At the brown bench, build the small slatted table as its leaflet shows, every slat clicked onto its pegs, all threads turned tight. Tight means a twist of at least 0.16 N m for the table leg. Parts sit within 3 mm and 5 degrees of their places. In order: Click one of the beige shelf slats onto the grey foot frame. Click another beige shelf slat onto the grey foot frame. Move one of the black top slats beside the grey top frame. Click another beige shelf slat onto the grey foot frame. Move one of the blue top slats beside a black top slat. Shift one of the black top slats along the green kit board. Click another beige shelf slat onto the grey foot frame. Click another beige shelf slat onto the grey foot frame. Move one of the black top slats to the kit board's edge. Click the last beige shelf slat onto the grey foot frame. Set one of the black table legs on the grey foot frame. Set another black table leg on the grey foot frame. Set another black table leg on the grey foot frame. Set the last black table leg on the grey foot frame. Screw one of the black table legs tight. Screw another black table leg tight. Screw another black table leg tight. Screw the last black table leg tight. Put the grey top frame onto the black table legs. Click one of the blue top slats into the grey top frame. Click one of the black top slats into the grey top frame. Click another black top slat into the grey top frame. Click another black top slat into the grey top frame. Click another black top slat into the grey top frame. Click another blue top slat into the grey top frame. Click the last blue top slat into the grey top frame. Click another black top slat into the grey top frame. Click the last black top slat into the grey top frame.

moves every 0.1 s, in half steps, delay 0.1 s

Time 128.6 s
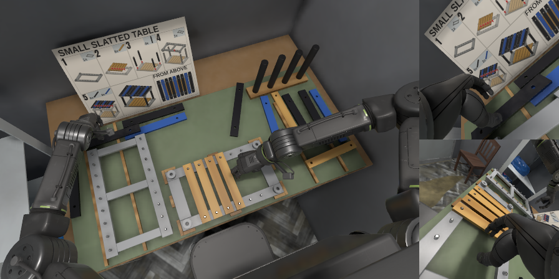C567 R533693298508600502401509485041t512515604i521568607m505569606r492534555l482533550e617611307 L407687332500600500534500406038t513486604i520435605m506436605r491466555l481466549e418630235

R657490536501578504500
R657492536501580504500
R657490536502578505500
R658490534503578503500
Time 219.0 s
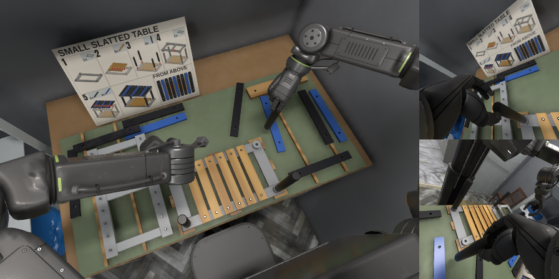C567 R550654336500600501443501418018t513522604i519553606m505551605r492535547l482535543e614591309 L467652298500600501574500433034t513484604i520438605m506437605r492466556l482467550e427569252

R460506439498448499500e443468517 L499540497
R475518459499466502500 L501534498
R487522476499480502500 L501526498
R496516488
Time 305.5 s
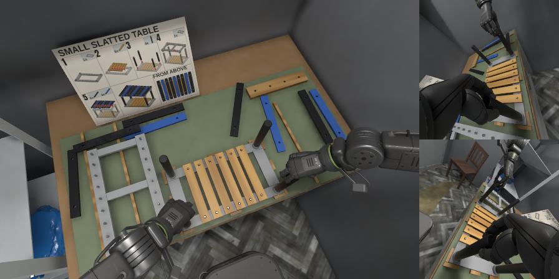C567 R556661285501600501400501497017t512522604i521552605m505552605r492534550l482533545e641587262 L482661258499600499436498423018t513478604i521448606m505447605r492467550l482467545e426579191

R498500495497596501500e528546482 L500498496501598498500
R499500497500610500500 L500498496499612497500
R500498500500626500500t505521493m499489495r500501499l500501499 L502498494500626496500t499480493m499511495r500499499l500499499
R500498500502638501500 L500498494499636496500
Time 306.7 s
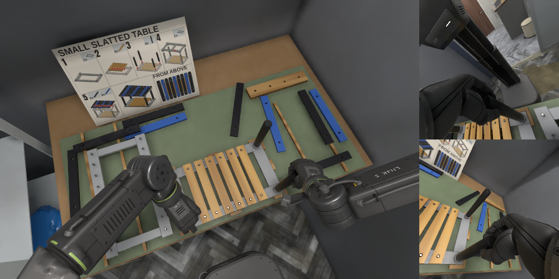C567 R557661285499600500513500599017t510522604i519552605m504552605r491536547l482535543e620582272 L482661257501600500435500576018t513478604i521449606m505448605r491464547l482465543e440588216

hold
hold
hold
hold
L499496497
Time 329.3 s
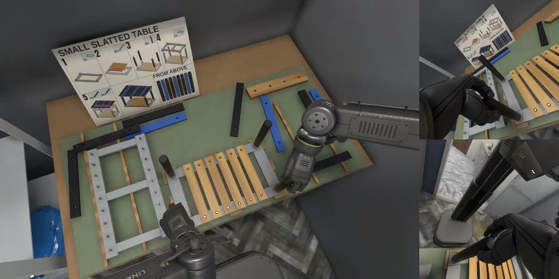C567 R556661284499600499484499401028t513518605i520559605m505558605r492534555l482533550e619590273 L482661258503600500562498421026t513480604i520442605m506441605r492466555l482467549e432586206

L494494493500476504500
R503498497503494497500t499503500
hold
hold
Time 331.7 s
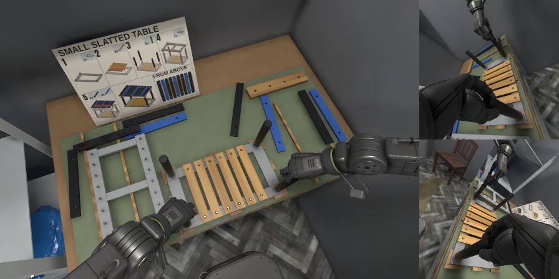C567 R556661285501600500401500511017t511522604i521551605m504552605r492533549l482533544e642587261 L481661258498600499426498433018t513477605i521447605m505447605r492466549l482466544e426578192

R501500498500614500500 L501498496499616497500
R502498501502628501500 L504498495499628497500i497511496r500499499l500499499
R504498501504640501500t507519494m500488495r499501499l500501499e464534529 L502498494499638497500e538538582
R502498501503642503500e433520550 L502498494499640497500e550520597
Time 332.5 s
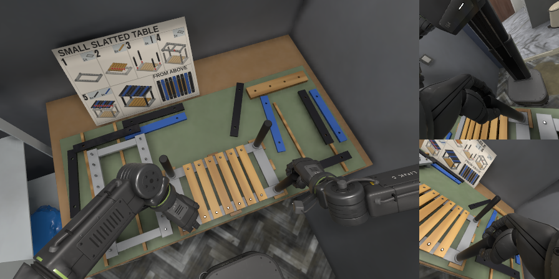C567 R556661285498600499493501600017t511522604i521551605m504553605r491535548l482535543e633593268 L482661258500600500422500562018t514478605i519447605m506448605r491464547l482465543e435591211

Re439442516 L498498495
Lt498479493m499508497
Lt497484495i499508497m500505498
Lt498485495i499508498
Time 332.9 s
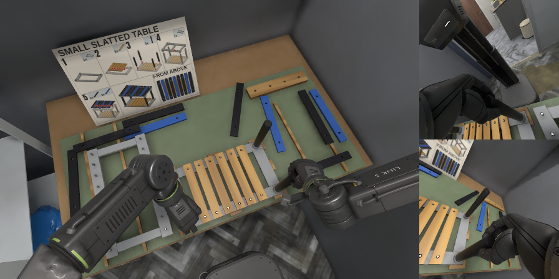C567 R557661285499600500514500599017t512522604i521551605m505552605r491536547l482535543e620581272 L482661258499600500436500577018t514477605i519447605m505447605r491464547l482465542e441587217

Rt503516496i497490497m500490496 L499498496500500500500t498488496i500506498m500504498
R501496498499498496500t501506499i499496499m500496499 L500496494500498500500t500495499i500502499m500502499
R501494498500494496500t500499500i500501500m500501500e487484500 L500496494499494497500t501500500i499500500m499500500
R501494496500492496500 L500494494500492500500t501501500i499499500m500499500
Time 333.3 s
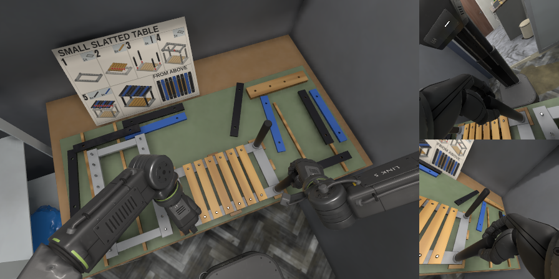C567 R557661285500600500514500599019t513521605i521552606m505552606r491536547l482535543e619580272 L482661257499600500435500576020t512479605i520446605m505447605r491464547l482465542e441587217

R501496496499486497500t500499500i500502500m500502500 L500496494500488500500t501501500i499498500m500498500
R500498496498456499500t500499500i500502500m500502500 L500496496500458500500t501501500i500497500m500498500e482494479
R499500497498420499500t500496499i500505499m500506499r500500501l500500501e576510473 L501498498500424500500t501503500i500495500m500496500
R499498497498390499500t500498500i499506500r500500503l500500502e615540455 L503498499500394500500e448506434
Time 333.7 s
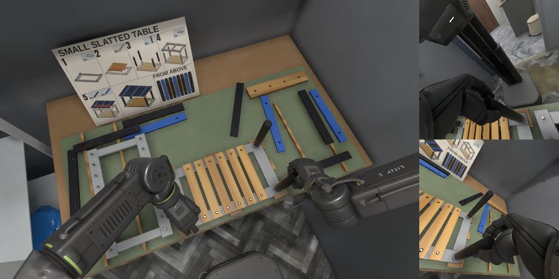C567 R557661285501600499499501600023t513519605i521555606m505555606r491536547l482535543e620578272 L481661257500600500426500567025t513481605i519444605m505444605r491464547l482465542e439586215

R500498496499376502500t500501500i499504500r500499503l500499502e628562442 L503498499500382500500t500501500m500497500r500500501l500500501
R501498496499372502500t500502500m500501500r500498505l501498504e616566440 L503498499500378500500t499499500r501503503l501502504e443516411
R503498497499372502500r500499503l500499503e585544448 L500498500500378500500i501500500r500502505l500501503
R503498499499378502500r500500503l500500503 L500498500503384499500r500501503l501501505
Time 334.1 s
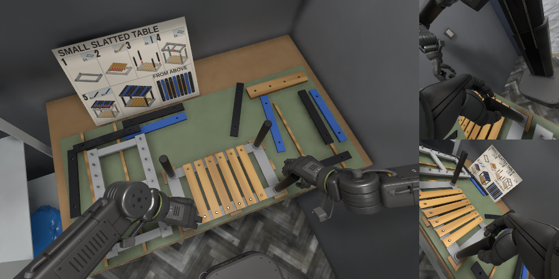C567 R556661284503600499436503576028t513519604i520559606m505560605r492534552l482533547e638585264 L482661257499600499400499507029t513482605i519441605m505441605r492466549l482466545e431586203

R500498500499386504500r500500502l500500502e513490488 L498500499503390499500t500499500r500500502e473486439
R499496504500394504500 L500500500503398499500r500499503l501501503e484482456
R497496503499398504500r500500502 L501500498501402498500e489480466
R497496501499400504500l501500501 L503496499501404498500r500500502l500500501e489498471
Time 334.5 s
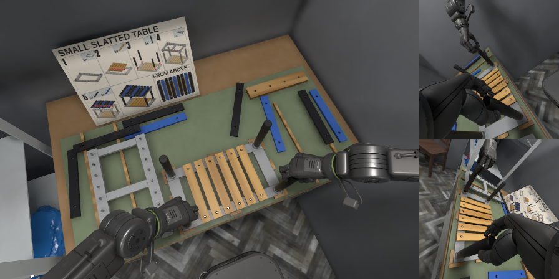C567 R557661284503600499402503522028t513519604i520559606m505560605r492534554l482533549e643586260 L481661258499600499415498447028t513481605i520441605m505441605r492466553l482467549e426584192

R499496497499392504500r500500501 L503496497501400498500r500500502l500500501e485538467
R498496493497382503500 L503498499500392500500
R498496493497374503500 L497496503504412500500r500500501
R498498493497372503500 L496494505504444500500
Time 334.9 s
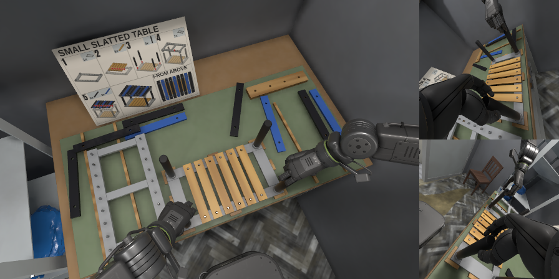C567 R557661284503600500408503461028t513519604i520559606m505560605r492534555l482533550e639589264 L482661257500600497457497410028t513481605i520441605m505440605r492466555l482467550e423588187

R499498496497370503500e411518546 L497496503
R501498496497372501500e399490544
R501498496498404499500
R501498496498444499500e444480520
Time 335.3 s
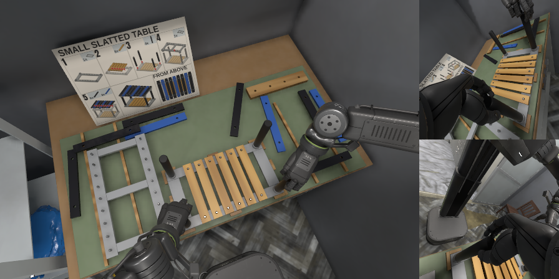C567 R557661284501600500458500409028t513519604i520559606m505560605r492534555l482533550e626592271 L481661258500600499472499404028t513481605i520441605m505440605r492466555l482467550e423591186

hold
hold
hold
hold
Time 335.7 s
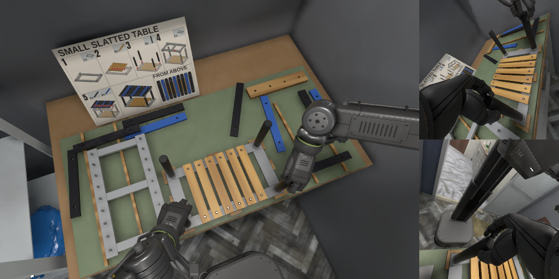C567 R557661284501600499472499404029t513518604i520559606m505560605r492534555l482533550e619590273 L481661258500600499472499404028t513481605i520441605m505440605r492466555l482467550e423591186

hold
hold
R501500498 L501500498
Rt500502501
hold
R501500498t500502500
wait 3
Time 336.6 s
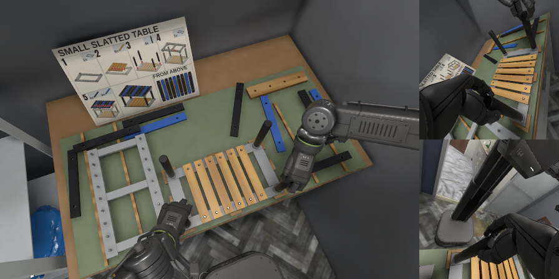C567 R557661284501600499472500404028t513519605i520559606m505560605r492534555l482533550e619590273 L481661258500600499472499404028t513481605i520441605m505440605r492466555l482467550e423591186

R503500497502502501500t500502500i500495500m500496501 L501500498502502501500t500495500i500504500m500504500
R503500497503504503500i500494500 L500500500502504501500t500494500i500505500m500505500
Ri500494500m500495500 L500500500502504501500t500494500i500505500m500505500
R503500499502506501500i500494500m500494500 L500500500502506501500t500500499i500505500m500505500
R501500498500506500500i500494500m500494500 L500500500502506501500i499500500m500505500
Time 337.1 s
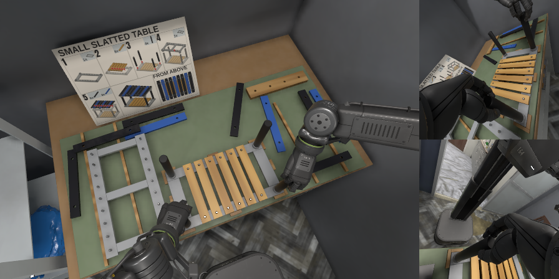C567 R557661284500600501471501404022t512519605i520553606m505555606r492534555l482533550e620590273 L481661258500600500470500404021t513478605i520445605m505445605r492466555l482467550e423591186

R501500498500512500500i500493500m500494500 L500500500500512500500t500492498i499502499m500502499
R501500498500540500500t501513497i499494498m500495497r500500499 L501500496498540499500t501479495i499507498m500505497r500500498l500500498
R501500498500572500500t503525492i497490495m499491494r500500497l500500498 L503500497497570501500t501475492i499511497m500508496l501500498
R500500500500598500500t504533486i497487493m499487492e569494470 L504500501500578500500t501476492i498512496m500510496r500500498l501500498e504474512
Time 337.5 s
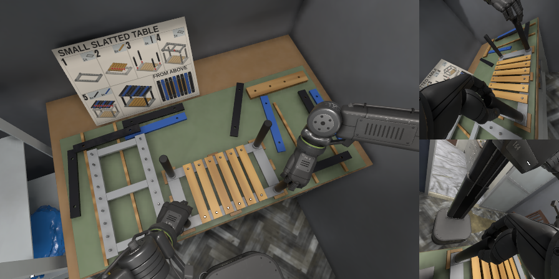C567 R557661284501600501459501409018t512520605i521550606m505552606r492534555l482533550e622590272 L481661258500600499458499409018t514476604i520445605m505446605r492466554l482467549e423590186

R501498498501608503500t504531488l500500498 L504498501503572499500t502475490i498514495m500512494r500500498l501500498
R499498497501610503500i497486494r500500498l500500498e569480462 L504498501503560499500t503472489i498515495m500513494r500500498
R499498497501610503500r500500498 L504498500503558499500t502470487r500500498l500500498
R499498497499610502500t505529488r500500498l501501498e559496462 L505498498502556501500t500470487m499512494r500500498l500500498
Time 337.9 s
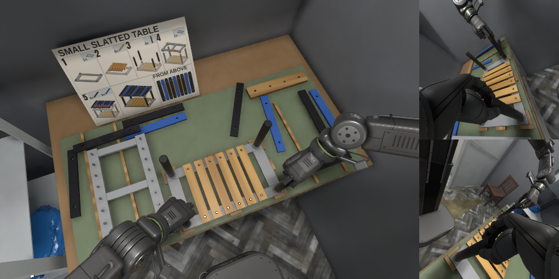C567 R557661284501600501414502449016t511522604i521550605m505552605r492534552l482533547e634588267 L481661258500600500426500433017t516477605i520446605m506448605r492466552l483467547e424587188

R498498499499610502500e554508464 L505498498500556500500r500500498
R498498499499602502500r500500498l500500498 L505498498500556500500t497471487i497515494r500500498l500500498
R498498499501594503500 L507498498500556500500
R499498497501586503500 L506498496500556500500
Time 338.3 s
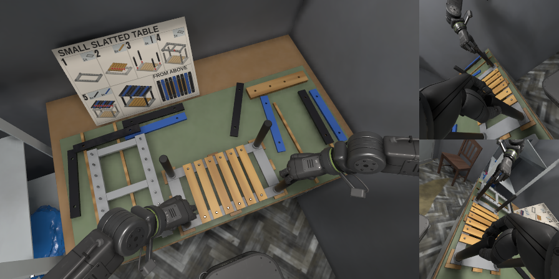C567 R556661284502600500400502507016t511522604i521550605m505553605r492534550l482534545e642588261 L481661258500600500409500459016t518476604i520445605m504449604r492466549l482467545e424590191

R499498497501584503500r500501498l500501499 L506498496500558500500t494471487i499516494m500510495r500499498l500499499
R500498500501584503500 L506498496500558500500
R500498500501584503500 L506498496500558500500t491471487
R499496502501584503500e482522515 L507498494500556500500
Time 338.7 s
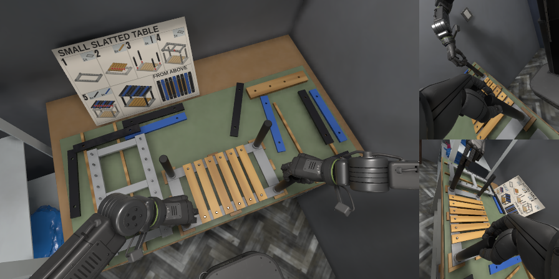C567 R556661284501600500415501552016t510522604i521550605m505553605r492535548l482535543e645589259 L481661258500600501401500489015t521476604i521446605m503450604r492465548l482466543e426594195

R499496502501584503500 L507498494500556500500t489471488r499499499l500499499e522506544
R501496503502584501500t509529488m500485493r499501499l500501499 L507498494499556502500t488471487i497515495m502508496e526498546
R501496503502582501500 L507498494499556502500
R504496501503566499500t513530488m499484493 L505498493497546501500t486471487r500499500
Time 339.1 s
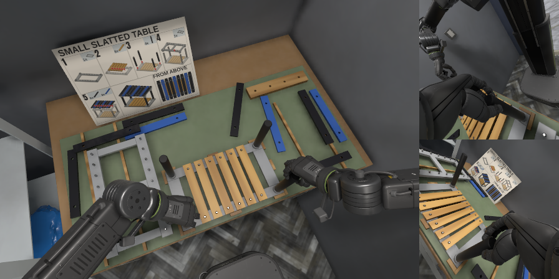C567 R556661285500600500447500585016t506523604i521548605m506554605r491535547l482535543e642593262 L482661258500600501402500519015t522475604i521446605m503451604r491465547l482465543e429595201

R502496501503550499500 L505498493497536501500
R504496501501536498500t516530487m497484492r500501500e467500520 L503498491497526501500
R504496501501532498500 L503498491499524502500
R503498497500494500500 L501498496500496500500t482472487i497517494m501505497
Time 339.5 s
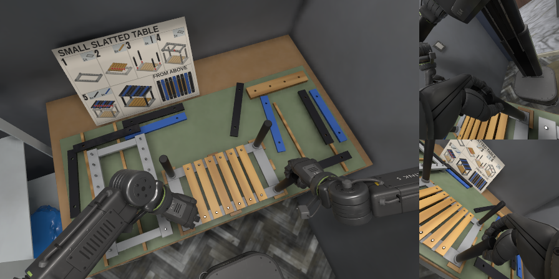C567 R556661285499600500473500596015t505523604i521547604m505554605r491536547l481536543e636595266 L482661259500600501407500537013t525474604i521445605m504452604r491464547l482465542e432595205

Rt518530487
L502498494500488500500
hold
R501498498
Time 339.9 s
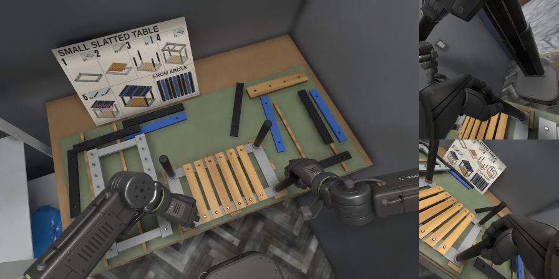C567 R556661284499600500468499595015t509523604i521548605m503554605r491536547l481536543e637595265 L482661259501600501406500534013t524474604i520445606m504452604r491464547l482465542e431595205

R503496499500500500500t510518495i497492497m501490496 L503496492499500502500t491482494i499510497m501504498
R506494502500496500500t501503500i500499500m500498500 L504496489497498503500t498497500i500502500m500501500
R508494503500492500500t500499500i500501500m500501500 L504494484497494503500t500501500i500499500m500499500
R508494503501490498500i500501500m499502500 L504494484497490503500t499501500i500499500m500498500
R506496500501480498500t500500499i500502499 L502496488497480501500t500501500i500497500m500498500
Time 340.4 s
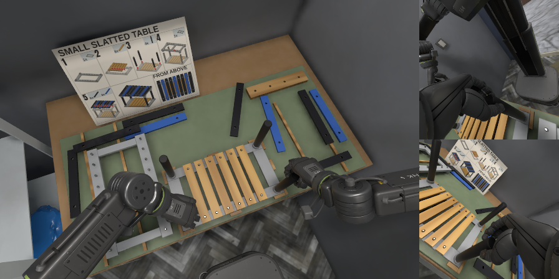C567 R556661285499600500465500594019t509520605i521550605m503554606r491536547l481536543e638594265 L482661258500600501405500532017t525477605i520444606m504451604r491464547l482465542e431595204

R503498499501454498500t499499499i500502499m500503500 L500498494497458501500t500501499i500497500m500498499
R501500498500430500500t500497500i500507500m501505500r500499502l500499502 L501500498499438502500t496505500i500495500m500493500r500501502l500500501e478492462
R501500498498412499500t502498500i500508500m502503500r500499503l500499503 L500500500500424500500t492504500i500498500m501491500r500501503l500501504
R501498496500418500500t503500501i499506501r500498506l500499503 L501498498500428500500t491502501m501494501r500502506l500501503
